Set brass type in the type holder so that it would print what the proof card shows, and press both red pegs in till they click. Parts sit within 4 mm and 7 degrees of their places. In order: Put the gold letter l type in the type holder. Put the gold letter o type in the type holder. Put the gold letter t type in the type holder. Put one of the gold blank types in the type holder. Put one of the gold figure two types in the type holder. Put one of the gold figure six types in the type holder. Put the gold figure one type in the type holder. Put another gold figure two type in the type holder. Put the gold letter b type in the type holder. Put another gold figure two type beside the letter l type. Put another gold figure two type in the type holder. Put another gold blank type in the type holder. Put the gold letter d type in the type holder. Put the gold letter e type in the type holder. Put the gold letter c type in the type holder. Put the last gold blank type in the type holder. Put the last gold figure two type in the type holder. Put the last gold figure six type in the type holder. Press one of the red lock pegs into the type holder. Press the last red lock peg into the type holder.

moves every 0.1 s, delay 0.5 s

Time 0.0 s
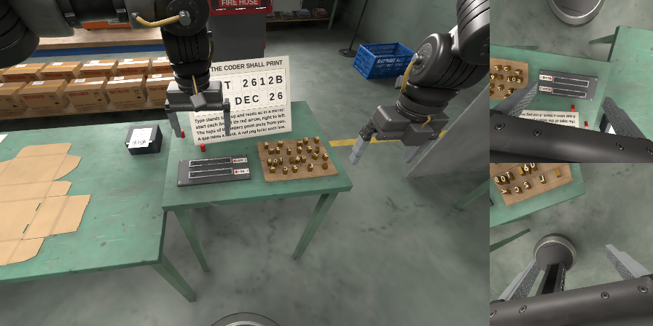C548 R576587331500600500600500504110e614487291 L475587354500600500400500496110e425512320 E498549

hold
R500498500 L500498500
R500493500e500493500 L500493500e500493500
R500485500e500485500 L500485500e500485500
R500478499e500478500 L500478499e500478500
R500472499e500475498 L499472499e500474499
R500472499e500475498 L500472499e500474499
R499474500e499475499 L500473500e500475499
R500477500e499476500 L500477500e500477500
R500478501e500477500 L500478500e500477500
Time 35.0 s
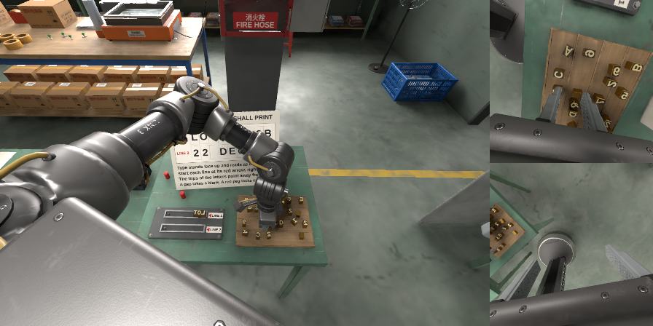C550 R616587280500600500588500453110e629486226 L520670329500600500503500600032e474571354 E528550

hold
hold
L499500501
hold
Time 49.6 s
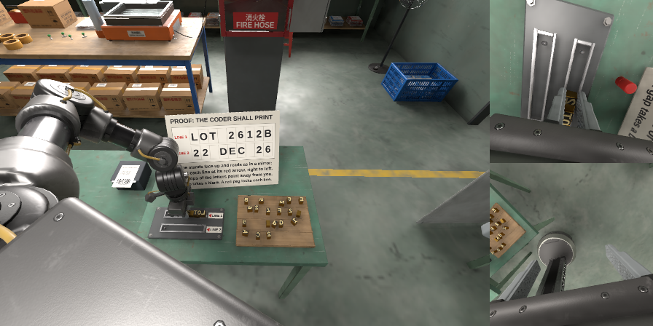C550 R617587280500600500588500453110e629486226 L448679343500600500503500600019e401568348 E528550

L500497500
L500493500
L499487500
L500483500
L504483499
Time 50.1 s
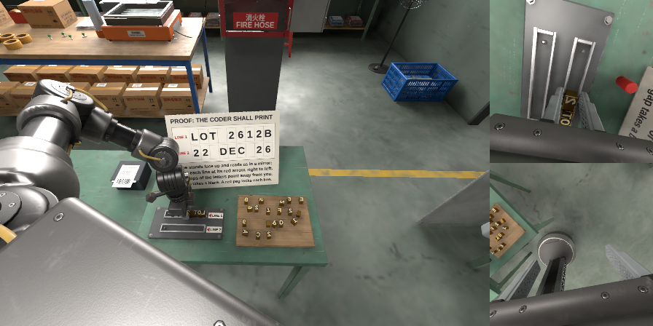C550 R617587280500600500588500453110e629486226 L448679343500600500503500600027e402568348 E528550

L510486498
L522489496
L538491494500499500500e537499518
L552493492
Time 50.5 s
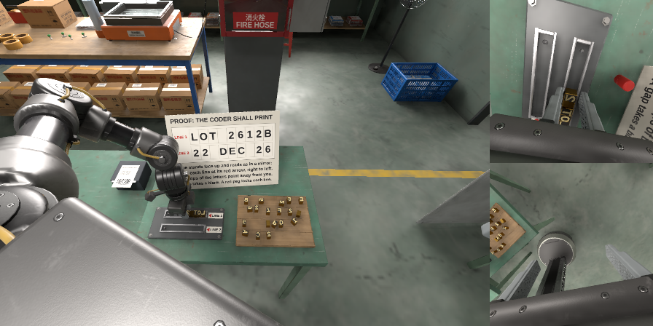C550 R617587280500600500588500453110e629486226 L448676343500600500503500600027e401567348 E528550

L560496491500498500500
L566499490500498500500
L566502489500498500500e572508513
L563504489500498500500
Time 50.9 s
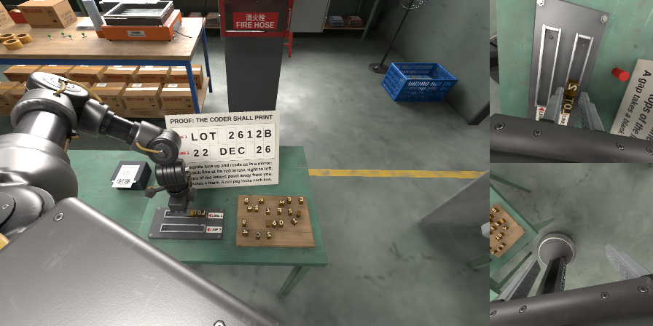C550 R617587280500600500588500453110e629486226 L452671342500600500503500600027e403565349 E528550

L557507490
L547509492500499500500
L532511494500499500500
L518509497
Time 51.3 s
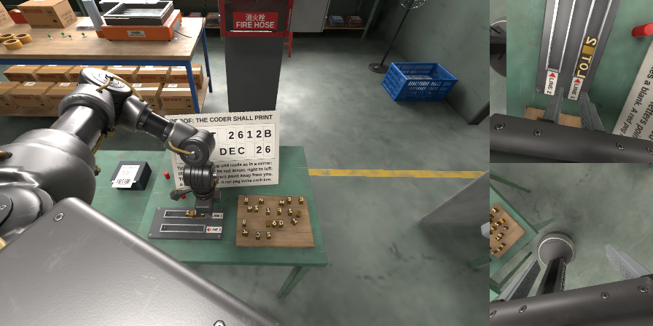C550 R616587280500600500588500453110e629486226 L474669339500600500500500600027e425567357 E528550

hold
hold
L499500500
hold
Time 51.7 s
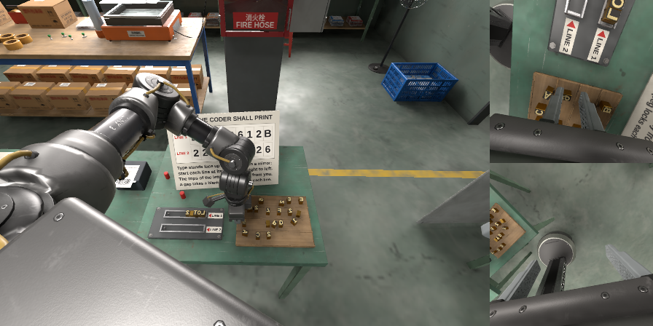C550 R616587280500600500588500453110e629486226 L496671335500600500498500600027e450571358 E528550

hold
L500503500
L500507500
L500511500
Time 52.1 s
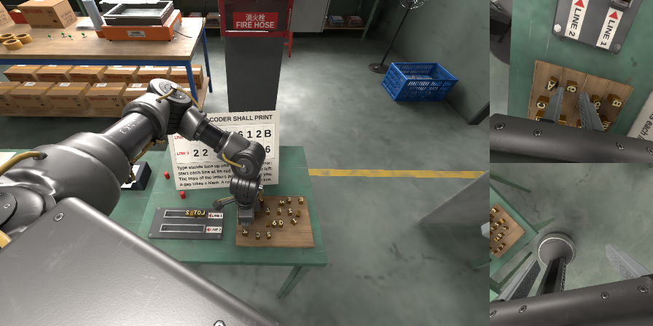C550 R616587280500600500588500453110e629486226 L501674334500600500497500600027e454573357 E528550

L500513500
L500511500
L500508499500500500483
hold
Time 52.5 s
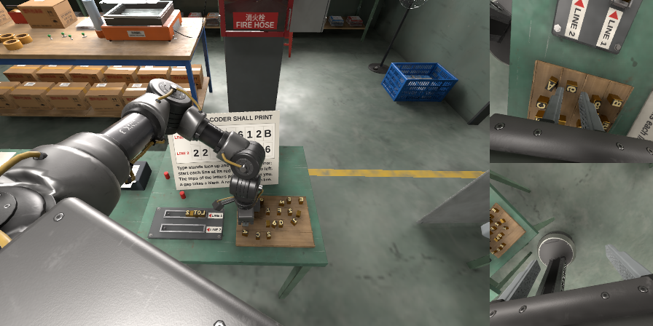C550 R616587280500600500588500453110e629486226 L501674334500600500498500600027e454573357 E528550

hold
L500500500
L500499500
L500494500
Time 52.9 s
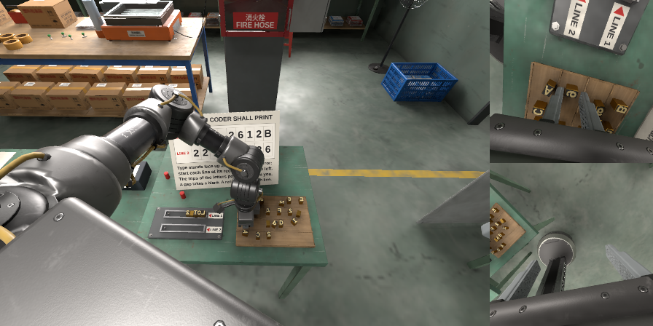C550 R617587280500600500588500453110e629486226 L501679334500600500498500600027e455577356 E528550

L500488500
L500482500
L499479500e500483505
L497482500499504500500
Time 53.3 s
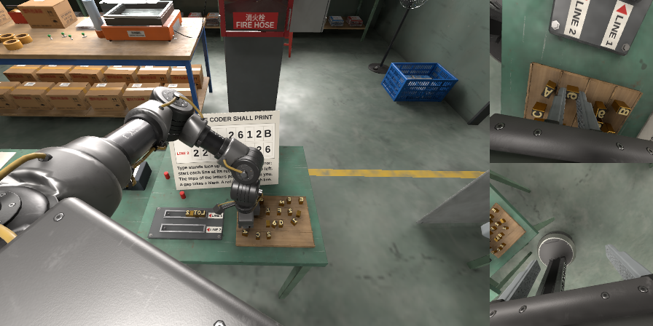C550 R616587280500600500588500453110e629486226 L501680334500600500497500600019e455577356 E528550

L493488501499510500500
L486494502500521500500
L480495503500531500500
L475494504500540500500
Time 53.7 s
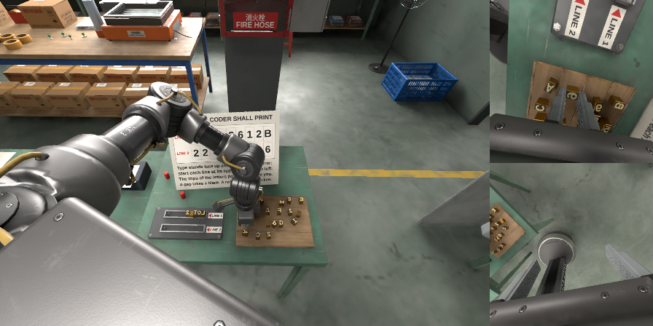C550 R616587280500600500588500453110e629486226 L501675334500600500498500600018e454575357 E528550

L472494505500544500500e476486503
L470495504500546500500e476486502
L471496504500546500500
L471496504500546500500
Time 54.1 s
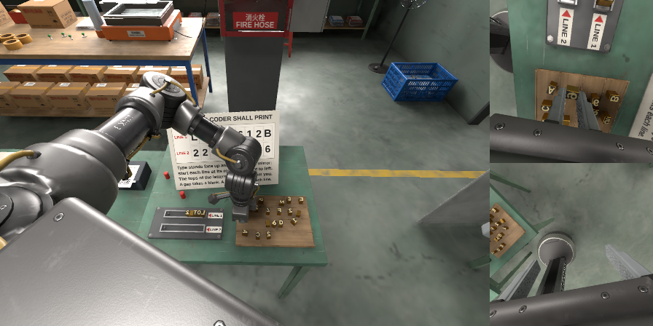C550 R616587280500600500588500453110e629486226 L498670334500600500517500599019e452570358 E528550

L471497505500546500500
L470498505500547500500
L471498504500547500500e466500494
L471499504500546500500e466500493
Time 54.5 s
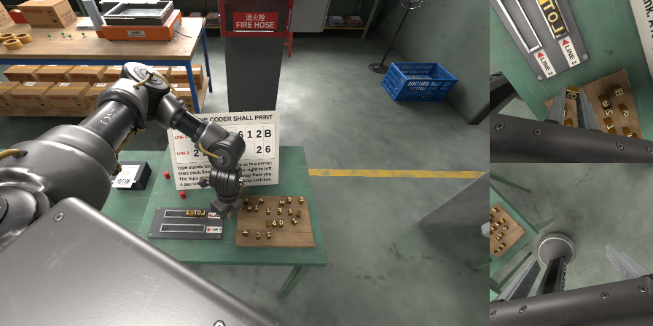C550 R617587280500600500588500453110e629486226 L487668336500600500569500572019e443565359 E528550

L470500504500546500500e469498492
L471501504500546500500e466500491
L471501504500547500500e465504488
L471502504500546500500e467502488
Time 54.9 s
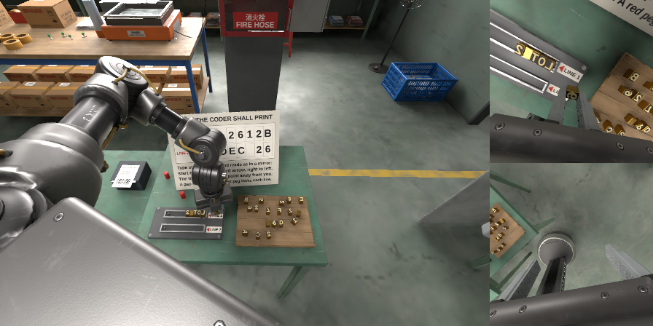C550 R617587280500600500588500453110e629486225 L476667338500600500598500518019e431562359 E528550

L471502505500547500500e470496489
L471504504500546500500e470497488
L471504504500546500500e469501485
L473505503500543499500
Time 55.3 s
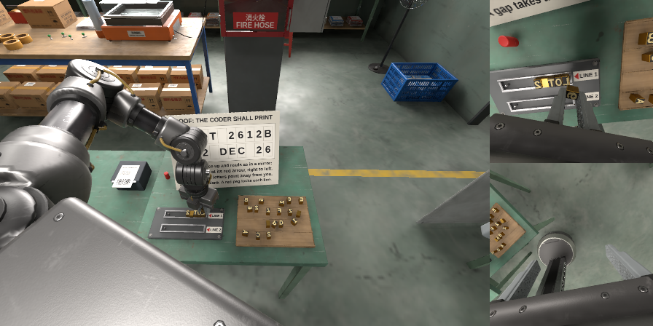C550 R616587280500600500588500453110e629486226 L464667340500600499590500457019e418562356 E528550

L476504504500539499500
L482505502500529500500
L489505502500518500500
L495504501500509500500
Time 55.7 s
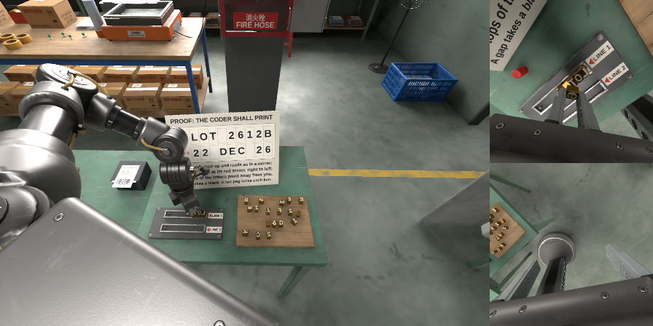C550 R617587280500600500588500453110e629486226 L453669341500600500547500412019e406562351 E528550

hold
hold
hold
hold
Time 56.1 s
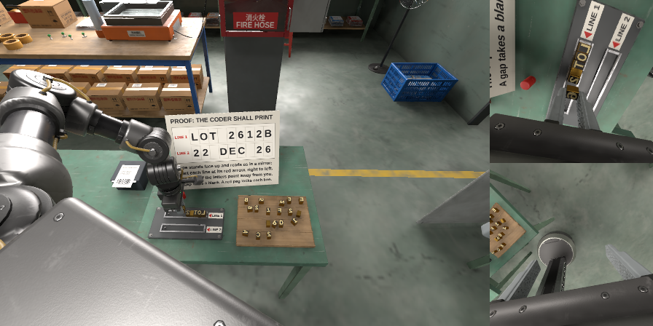C550 R617587280500600500588500453110e629486226 L444670343500600500502500400019e397562346 E528550

L500505500
L501511500
L500514500
L500513499
L500510500
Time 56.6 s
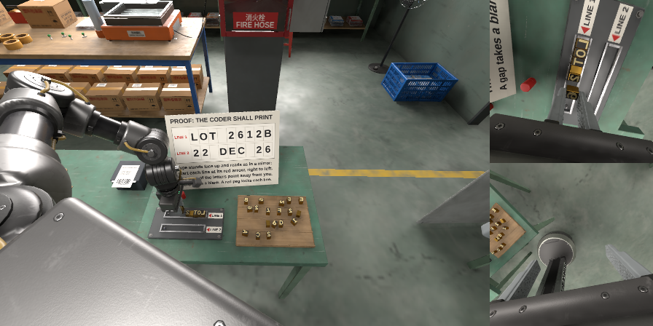C550 R617587280500600500588500453110e629486226 L443671343500600500497500400018e395562345 E528550

L500508499
L502505500
hold
L503501500
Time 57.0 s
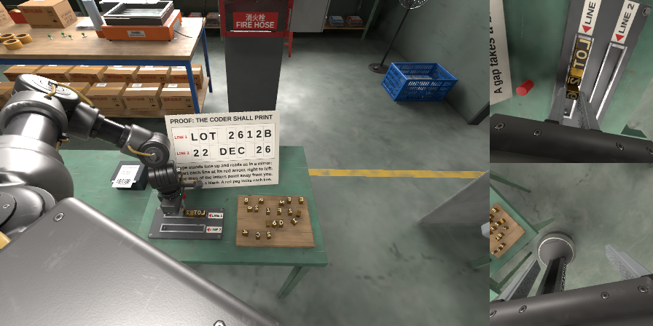C550 R616587280500600500588500453110e629486226 L443675343500600500497500400018e397564346 E528550

L503501500
hold
hold
L500500500500500500514
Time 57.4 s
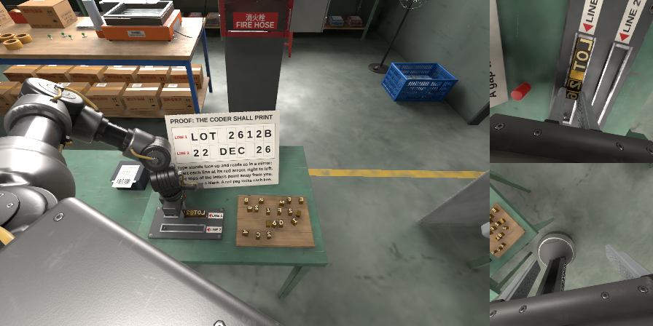C550 R617587280500600500588500453110e629486226 L444678343500600500497500400018e398566346 E528550

L500500500500500500512
hold
hold
hold
L500496499
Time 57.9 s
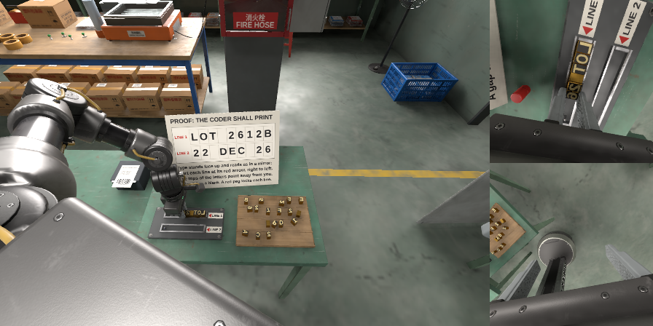C550 R617587280500600500588500453110e629486226 L445679343500600500497500400018e399567347 E528550

L500491499
L500485500
L501482500
L507484499500499500500
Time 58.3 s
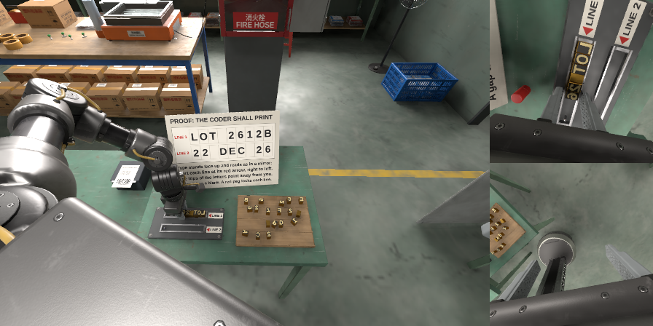C550 R616587280500600500588500453110e629486226 L445679343500600500497500400030e399567347 E528550

L516489498500497500500
L533493498500493500500e531499517
L549494497500490501500
L562495495500487501500
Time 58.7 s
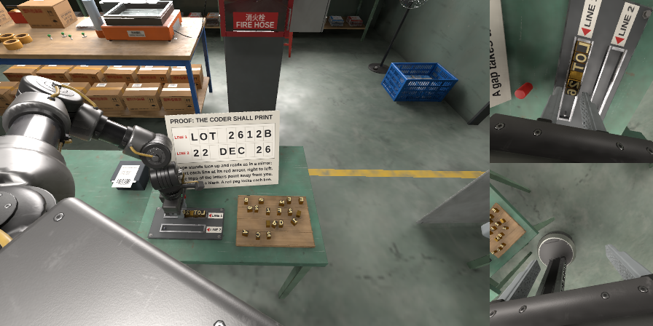C550 R617587280500600500588500453110e629486226 L445675343500600500497500400030e398565346 E528550

L568495494500486500500
L571496493500485500500
L571497494500485500500
L571499494500485500500e575506506
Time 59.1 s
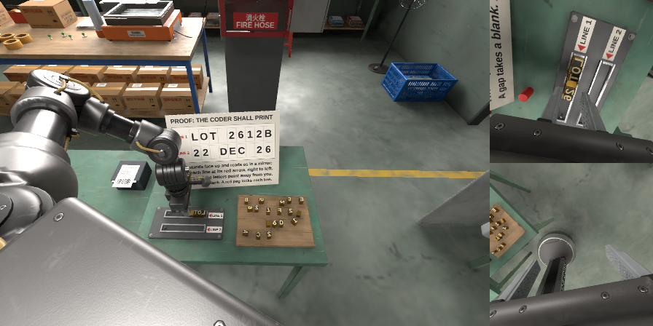C550 R617587280500600500588500453110e630486226 L453670342501600500504500400030e402564349 E528550

L570501494500485500500
L571502494500485500500
L571503494500485500500
L571504494501486500500
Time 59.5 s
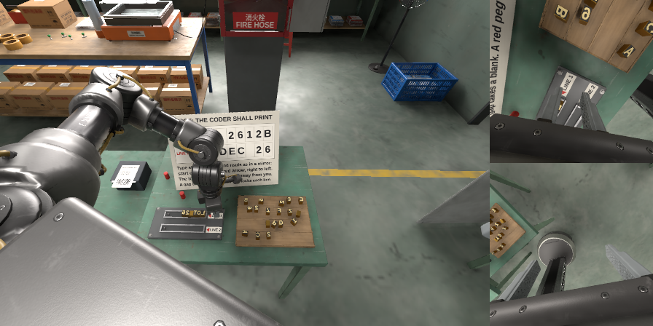C550 R616587280500600500588500453110e629486226 L479669340500600500523500403030e427566357 E528550

L569505493501486500500
L565506494501486499500
L559507495500487499500
L542508496500491500500
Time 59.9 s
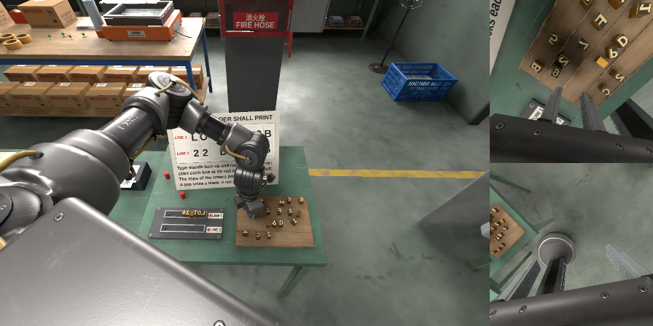C550 R616587280500600500588500453110e629486226 L507669338500600499542500409030e455569358 E528550

L526507498500495500500
L512504500501498499500
hold
hold
